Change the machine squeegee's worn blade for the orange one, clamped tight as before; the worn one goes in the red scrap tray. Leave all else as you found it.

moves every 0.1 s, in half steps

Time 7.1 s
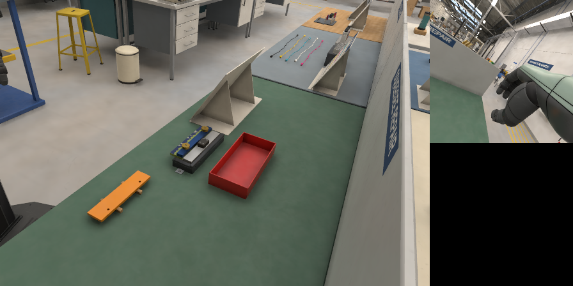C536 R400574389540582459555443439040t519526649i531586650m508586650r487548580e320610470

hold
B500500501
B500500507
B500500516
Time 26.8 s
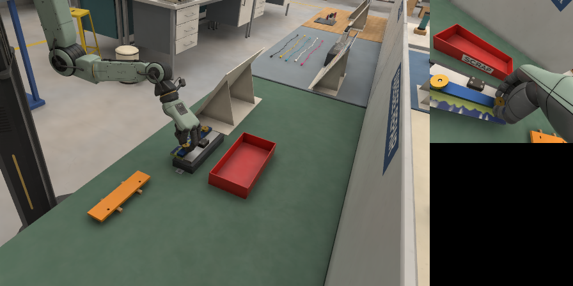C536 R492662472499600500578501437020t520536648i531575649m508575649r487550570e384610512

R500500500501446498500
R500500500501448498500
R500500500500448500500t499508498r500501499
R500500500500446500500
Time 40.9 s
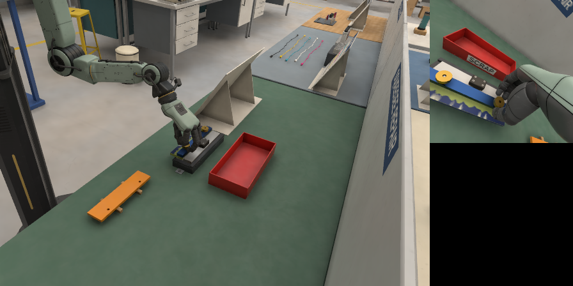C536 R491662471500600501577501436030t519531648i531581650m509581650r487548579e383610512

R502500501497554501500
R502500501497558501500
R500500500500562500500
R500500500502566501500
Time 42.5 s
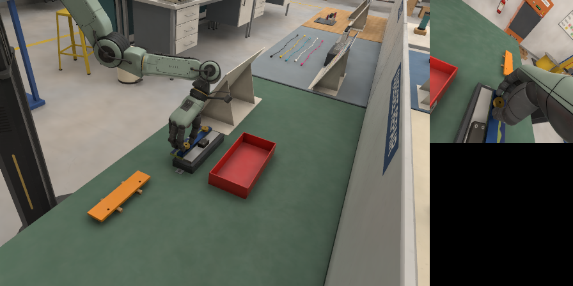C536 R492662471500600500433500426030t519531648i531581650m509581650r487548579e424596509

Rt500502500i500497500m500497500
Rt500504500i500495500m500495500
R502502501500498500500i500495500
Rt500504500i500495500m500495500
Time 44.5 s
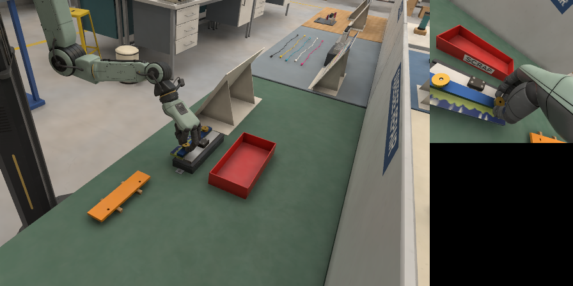C536 R492662472499600500579500439020t519535648i531574650m508575649r487550569e384610512

R500500500501446498500r499502499
R500498500503448499500
R498498499503448499500
R498500499501446498500
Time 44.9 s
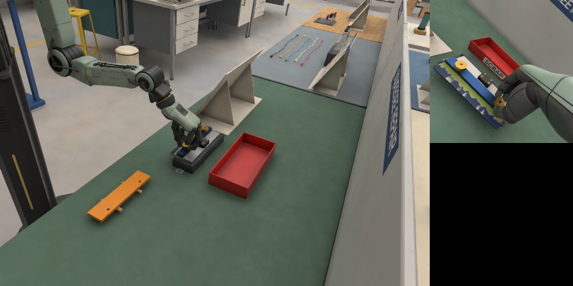C536 R492662472500600500596500471020t519535648i531574650m508575649r486552568e383610511

R500500500500446500500
R500498500502444501500
R500500500502442501500
R501500498502438501500
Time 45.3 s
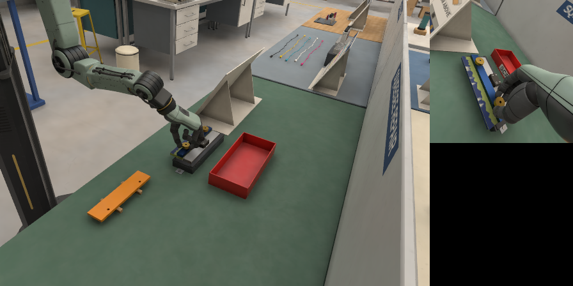C536 R492662472500600499598500521020t519535648i531574650m508574649r486552568e389609506

R501498498502432501500
R500500500502428501500
R501500498502424501500
R501500498502420501500
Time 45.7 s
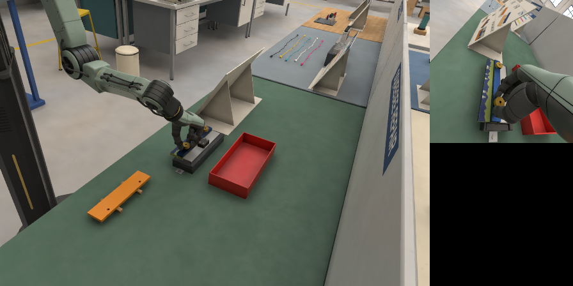C536 R492662472500600500571500571020t519535648i531574650m508574649r486552568e401605497

R500500500501416503500
R500498500501414503500
R501498498501412503500i500496499
R501500498499412502500
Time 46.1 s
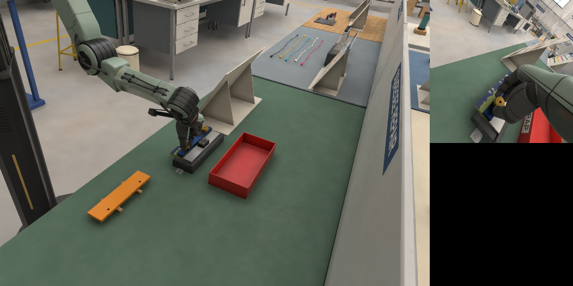C536 R492662471501600500512500599020t519536648i531574650m508575649r486552568e418595487

R500498500499414502500
R500498500501416503500
R502500501501414503500
R502498501499418502500
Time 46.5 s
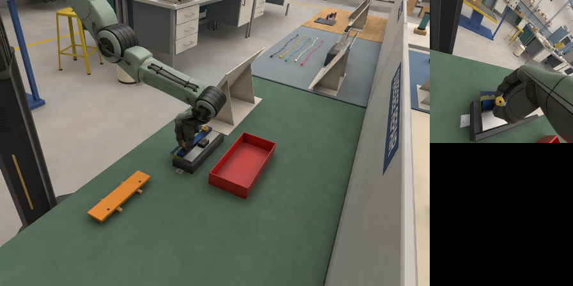C536 R492662471501600501455500589020t519536648i531574650m508574649r486552568e436582483

R499498502497436501500
R499498502496456503500
R500498500498478504500
R500498500499494502500
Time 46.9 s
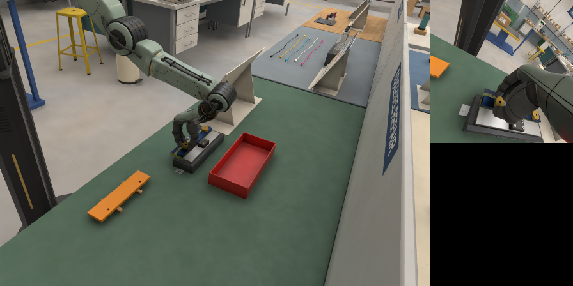C536 R492662471500600501427500568020t520535648i531574650m508575649r486552568e443576485

Rt500507498i499497499m499496499
Rt499506499m499497499
Rt500504499i499498499m500498499
R499500502500502500500t500502500i500499500m501499500
R502500501500506500500t501500500i501500500m501500500
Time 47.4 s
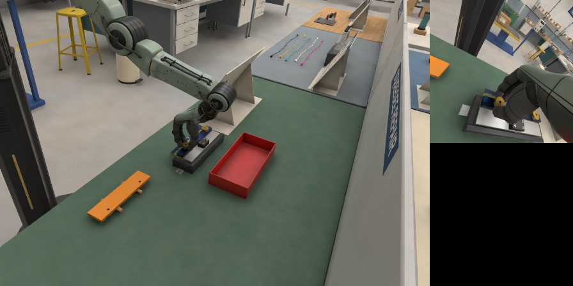C536 R492662471500600500427500569021t519535649i531574650m508575650r486552568e443576486

R500500500500518500500i500501500m500501500
R500500500500534500500t500499500i500501500
R500500500500556500500i500501500m500501500
R498500499500576500500t500497500i500503500m500503500
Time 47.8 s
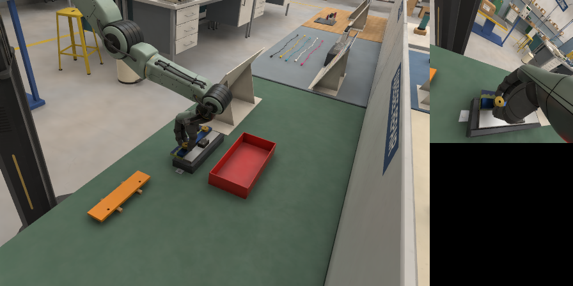C536 R492662472500600500448500586023t520534649i532576650m508576650r486552568e438580484

R498500499500584500500i500504500m500503500
R497500501501586498500
R497502501501586498500t500500499i500503500m500502500r500498505
R497502501501588498500t500501500i499501500m500502500r501497508
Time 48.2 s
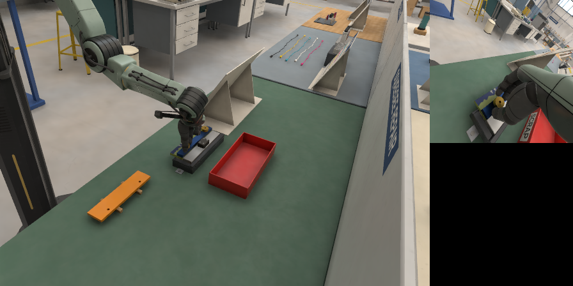C536 R492662471499600499512501599029t520531649i532580650m508579650r486552568e421593486

R500500500501588498500r501497508
R499502502501588498500r500499506
R497502501501586498500r500499504
R497500501498582499500r500500503
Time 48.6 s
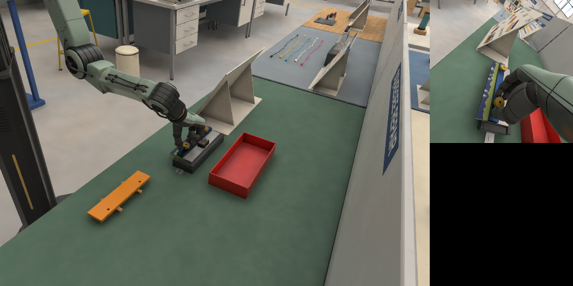C536 R492662472499600501571500570029t520532649i531581650m508581650r486549578e403603495

R500500500498578499500
R500502500499574497500r500500501
R500502500498570499500
R500500500498564499500
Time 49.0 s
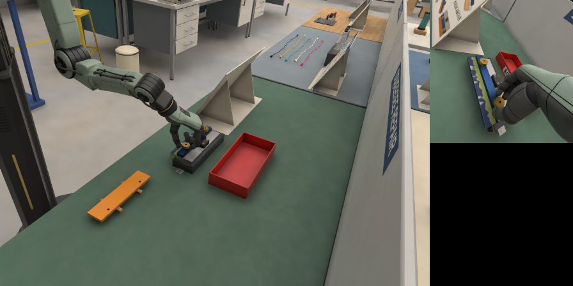C536 R492662471499600501598501519029t520532649i531581650m508581650r487549579e390608505

R499500502498558499500
R499502502498556499500
R500502500498556499500
R500500500498554499500
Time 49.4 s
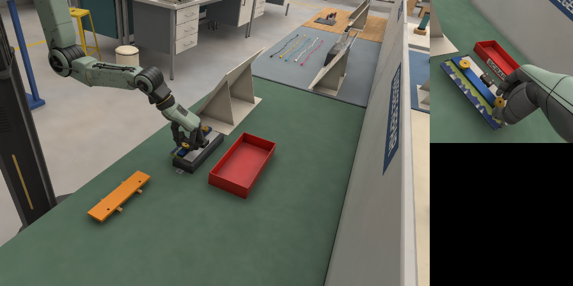C536 R492662472500600501598500480029t520532649i531581650m508581650r486548579e384610510

R499500502497552501500
R500500500497552501500
R500500500498554499500
R500500500500554500500
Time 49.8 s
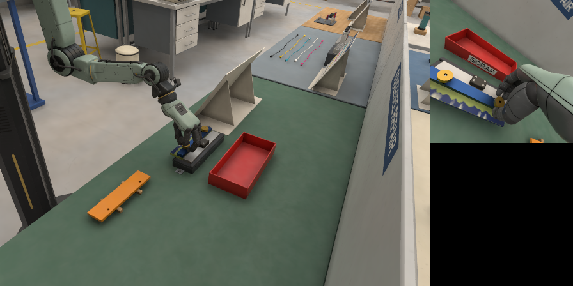C536 R492662472500600500578500438029t520532649i531581650m508581650r486548579e383610512

R500500500500556500500
R500500500499558502500
R502500501499562502500
R502500501499568502500
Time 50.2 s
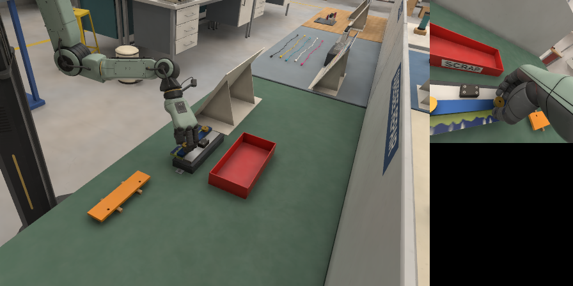C536 R492662471501600500543500410029t520532649i531581650m508581650r486548579e390609512

R500502500499572502500
R502500501501576503500
R502500501501580503500
R502500501501584503500
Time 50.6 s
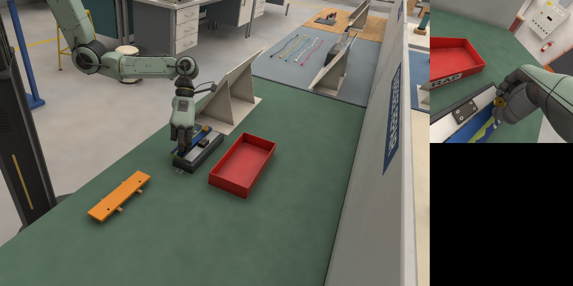C536 R492662472501600500485500401029t520532649i531581650m508581650r486548579e406605512

R500500500501584503500
R500498500501572503500
R498498499501552503500
R498498499501530503500
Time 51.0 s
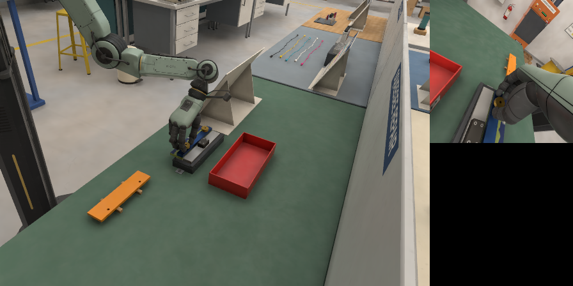C536 R492662471501600499440500420029t520532649i531581650m508581650r486548579e422597509

hold
hold
R499502502502500501500
hold
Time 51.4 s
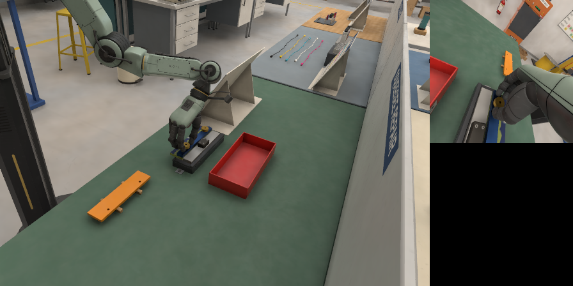C536 R492662472500600500433500426029t520532649i531581650m508581650r486548579e424596509

R500500500t500501500i500499500
Rt500504500i500496500m500496500
R500500500500498500500t500505500i500494500m500495500
Rt500505500i500494500m500495500
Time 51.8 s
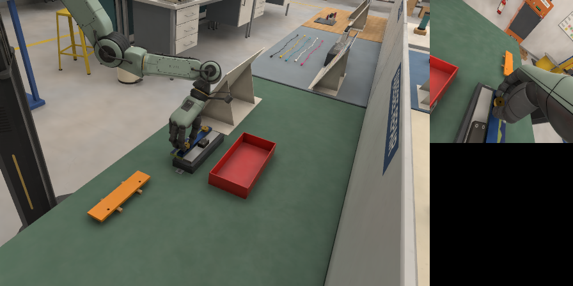C536 R492662472500600500433500425023t520535649i531576650m508577650r486548579e424596509

R497500501500498500500t500500499i500494500m500495500
R498500499500496500500t500502499i500499499m500499499
R500500500500492500500t500507498i500497499m500499499r500500499
R502500501500484500500t500512498i499497499m500498499r500500496
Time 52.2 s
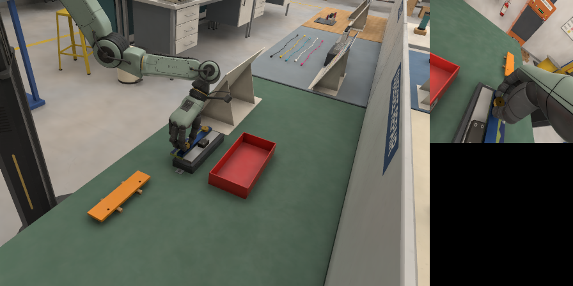C536 R492662471500600500437500422021t520535649i531575650m508576649r486548579e423597509

R500500500500472500500t500513497i499495499m500497499
R498500499500452500500t500511497r500500496
R498500499501430498500m500496498r500500497
R498500499501420498500r500500497
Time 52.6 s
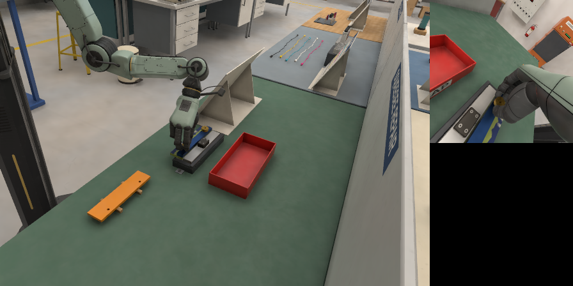C536 R492662472500600501475501403020t520536648i531575650m508576649r487549574e412602511

R498500499498418499500r500501497
R498500499498418499500
R498500499501422498500r500501497
R498500499501428498500
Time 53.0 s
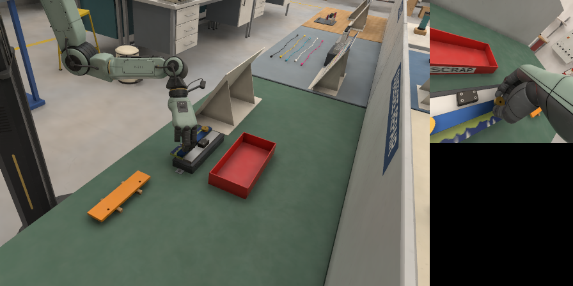C536 R492662472499600501535501406020t520536648i531575650m508575649r486550571e394608512

R498500499499434497500r500501497
R498500499499438497500
R498498499501440498500
R501498498501442498500t500510498i499494498r500501499
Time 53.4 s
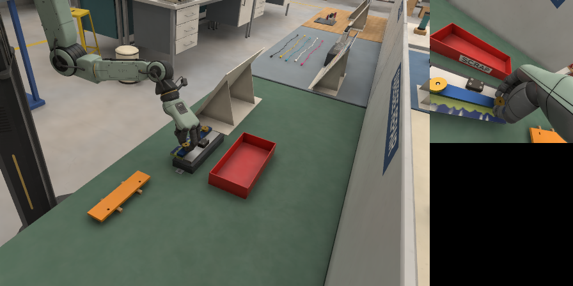C536 R492662472499600500571501429020t520536648i531575650m508576649r486551568e385610512

R501500498501444498500
R501498498501446498500
R501500498501448498500
R501500498501448498500
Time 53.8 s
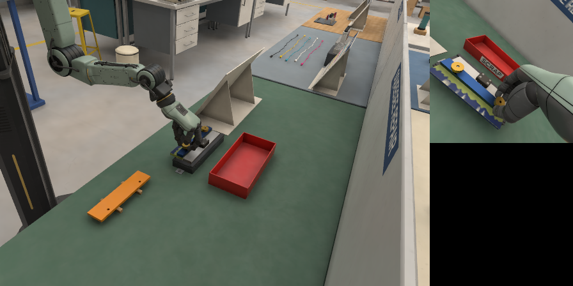C536 R492662472500600500595500469020t520536649i531574650m508575649r486551568e383610511

R501498498501446498500
R501498498500444500500
R501500498500444500500
R501500498502440501500
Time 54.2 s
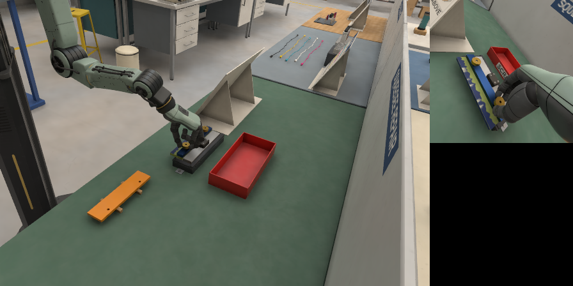C536 R492662472500600499600500506020t520536649i531574650m508575649r486551568e387609508

R501498498502436501500
R501500498502432501500
R503500499502426501500
R503498499502422501500
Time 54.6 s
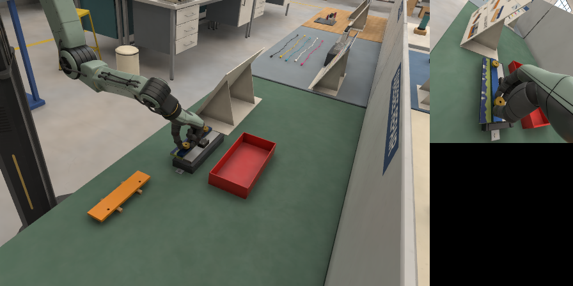C536 R492662472500600499583501556020t520536649i531574650m508575649r486551568e398606499

R501500498502418501500
R503500499502414501500
R502498501502412501500
R502498501501412503500
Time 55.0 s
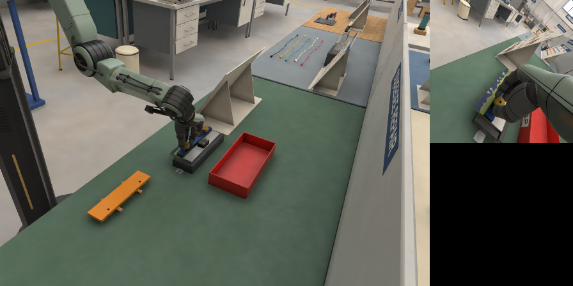C536 R491662471501600499532500595020t520536649i531574650m508575649r486551568e415597488

R502500501501412503500
R502498501501412503500
R502498501501414503500
R502498501499414502500
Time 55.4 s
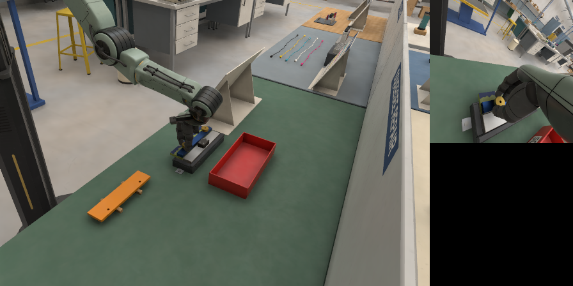C536 R492662471501600500458500591020t520536649i531574650m508575649r486551568e433584483

R501498503499422502500
R501498503501442503500
R499498502501464503500
R499498502500484500500
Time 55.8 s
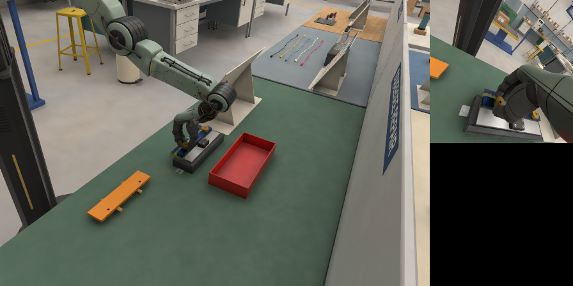C536 R492662471500600500428500570020t520536649i531574650m508575649r486551568e443576485

hold
hold
R499500502499502502500t499509498i499495499m500497500
R499500502499506502500t500504499i500498500m500499500
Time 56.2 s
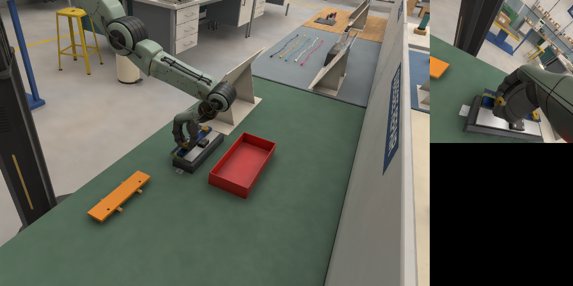C536 R492662471500600500427500569020t520536649i531574650m508575649r486551568e443576486

R500500500500518500500t501500500i500501500m500500499
R500500500500532500500t500499500m500501500
R500500500500556500500i500501500m500501500
R500500500501576498500t500499500i500501500m500502500
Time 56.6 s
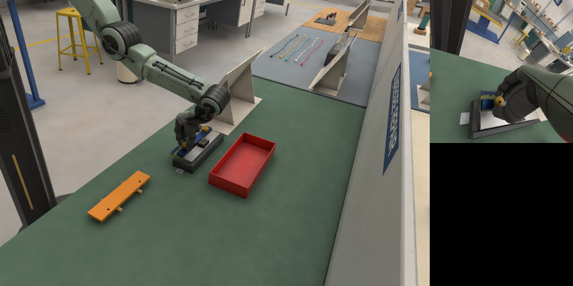C536 R492662472500600499455500589023t520534649i531576650m508577649r486551568e438580484

R498500499501584498500t500498500i500502500m500503500
R498500499501586498500t500496500i500504500m500503500
R499500502501588498500m500501500
R499500502501588498500t500499500m500501500r500498505
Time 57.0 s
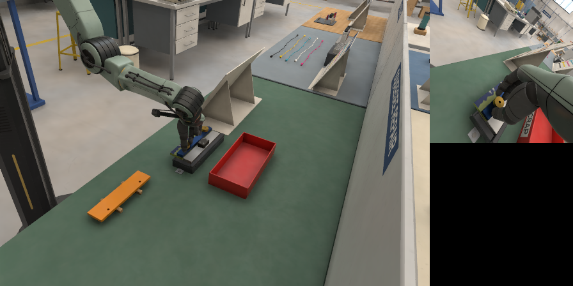C536 R492662472500600500512500599029t520531649i531580650m508579649r486551568e421593486

R498502499500588500500r500499506
R498502499500588500500r500499506
R500500500499586497500m500501501r500499507
R499500502499582497500
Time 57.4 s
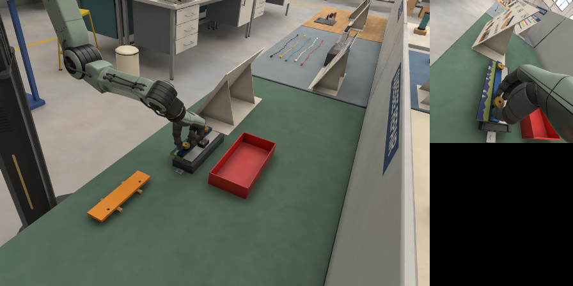C536 R492662471499600500577501564030t520531649i531580650m508580650r487549576e403603495

R499500502499578497500i499500500r500499505
R500500500498574499500
R500500500498568499500
R498502499498564499500
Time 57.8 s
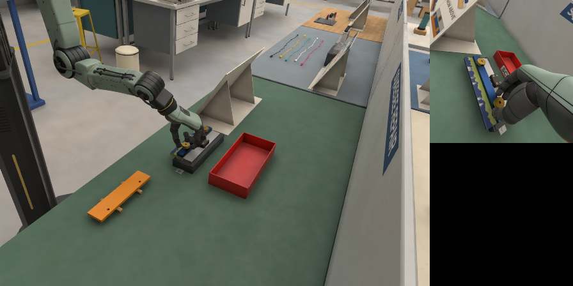C536 R492662472499600501599501514030t520531649i530580650m508581650r487549580e390608505

R498502499498560499500
R500500500498556499500
R500500500498554499500
R500500500498554499500
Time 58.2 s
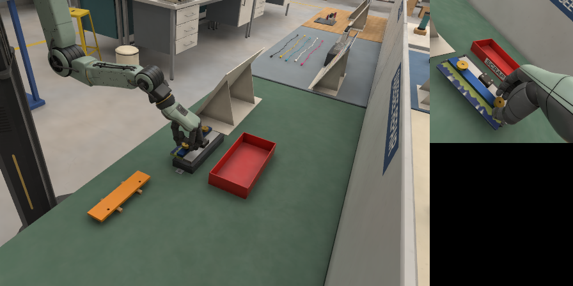C536 R492662471500600501595501470030t520531649i530580650m508581650r487549580e384609510

R500500500498554499500
R502498501498552499500
R500500500497552501500
R500502500497554501500
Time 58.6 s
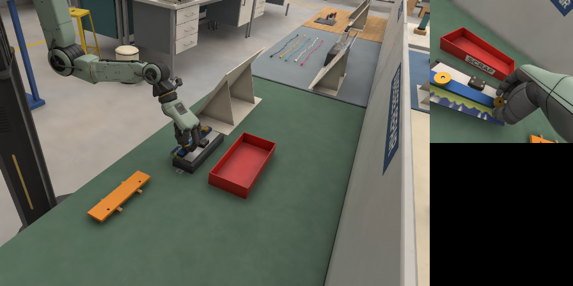C536 R492662471500600500575500434030t520531649i530580650m508581650r487549580e383610512

R502500501500556500500
R502498501500560500500
R500500500499562502500
R500500500499566502500
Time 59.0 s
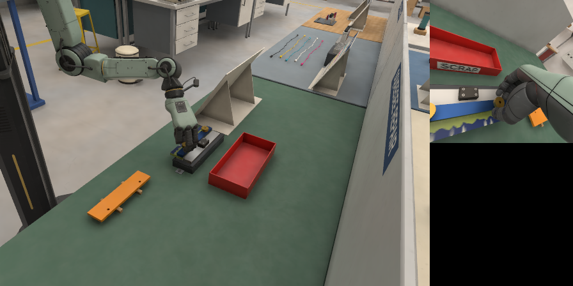C536 R492662471501600500543500410030t520531649i530580650m508581650r487549580e390609513

R500502500501572503500
R502500501501578503500
R502500501501582503500
R502500501501582503500
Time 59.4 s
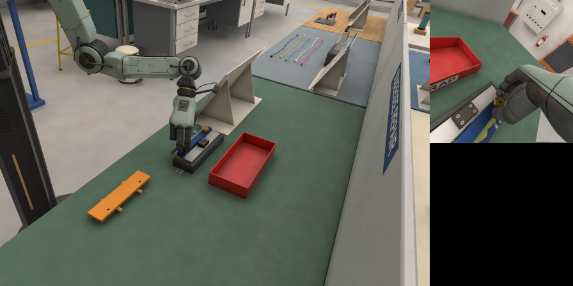C536 R492662472501600500477500403030t520531649i530580650m508581650r487549580e406605512

R500500500501584503500
R500498500501572503500
R500498500501552503500
R498498499501530503500
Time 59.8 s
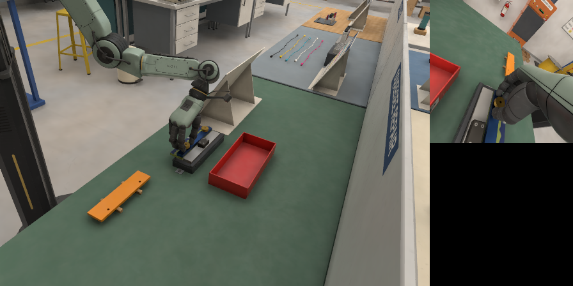C536 R492662471501600499434500425030t520531649i530580650m508581650r487549580e422597509

hold
hold
R499500502502500501500
hold
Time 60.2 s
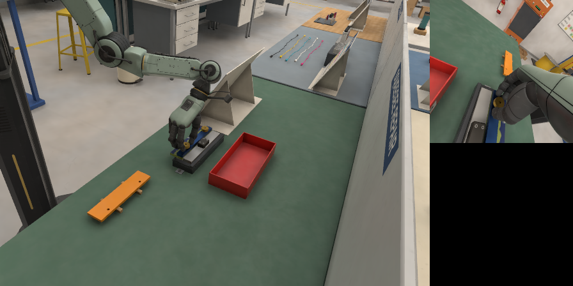C536 R492661472500600500433500426030t520531649i530580650m508581650r487549580e424596509

Rt500502500i500498500m500499500
Rt500505500i500495500m500495500
R500500500500498500500t500506500i500494500m500494500
Rt499506500i500493500m500494500
